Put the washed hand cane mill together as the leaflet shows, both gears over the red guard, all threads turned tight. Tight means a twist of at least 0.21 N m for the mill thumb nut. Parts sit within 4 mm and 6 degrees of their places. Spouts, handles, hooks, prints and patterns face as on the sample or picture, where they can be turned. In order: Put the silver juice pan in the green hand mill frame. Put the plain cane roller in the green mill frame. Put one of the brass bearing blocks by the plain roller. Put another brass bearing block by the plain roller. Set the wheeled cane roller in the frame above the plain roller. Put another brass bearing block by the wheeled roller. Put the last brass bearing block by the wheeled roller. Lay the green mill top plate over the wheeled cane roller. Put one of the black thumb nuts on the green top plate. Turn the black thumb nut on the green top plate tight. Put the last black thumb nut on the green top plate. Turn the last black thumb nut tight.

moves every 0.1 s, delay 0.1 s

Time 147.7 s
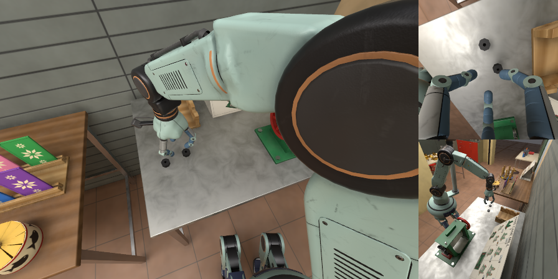C555 R467623329501600500539499592047t500469646i527516646m473516646e523521276

R471523493499493502500
R483520497499497501500
R494515499
R499509500
R500504500501500501500
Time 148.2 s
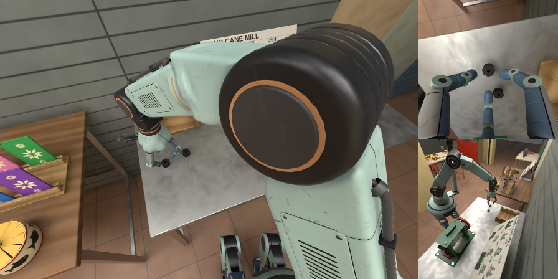C555 R458633327501600499532500595047t500469646i527516646m473516646e517526280

hold
hold
hold
R500508500
R499516500
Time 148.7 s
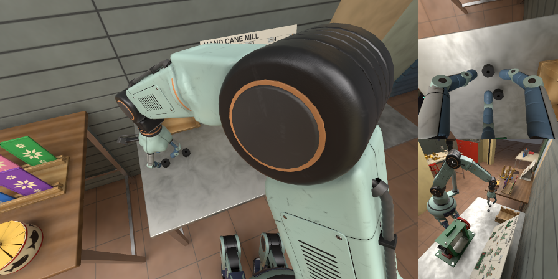C555 R458634327500600500532500595047t500469646i527516646m473516646e516526280

R499521501
R500519501
R500516500
R500512500
R500506500
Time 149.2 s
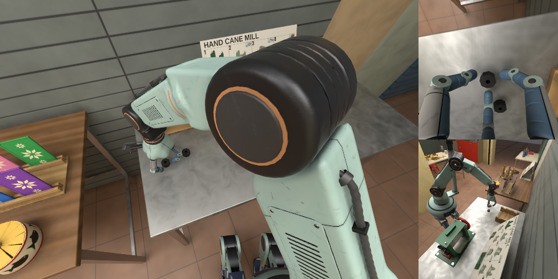C555 R458644327500600500532500595047t500469646i527516646m473516646e514530283

hold
hold
Rt500504500i496498500m504498500
hold
Rt500504500i496498500m504498500
Rt500504500i497498500m504498500
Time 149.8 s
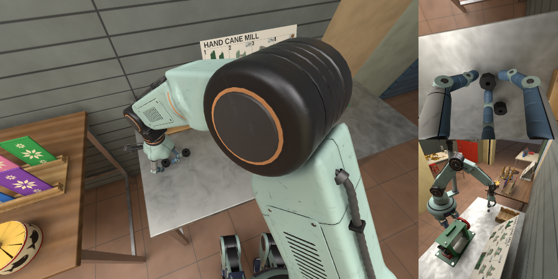C555 R458644327500600500532500595039t500473646i524514646m477514646e513530283

Rt500504500i497498500m504498500
R500501500t500504500i497498500m504497500
Rt500504500i496498500m504497500
Rt500504500i496498500m504497500
Rt500499500i496498500m499500500
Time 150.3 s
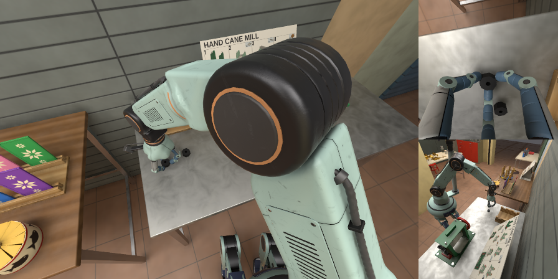C555 R458644327500600500532500595028t500478646i519512646m481511647e513530283

Rt500501500i499499500m501499500
R500500500t500504498i496497498m506496497
Rt500507498i494496497m510495496
hold
Rt500506498m507496497
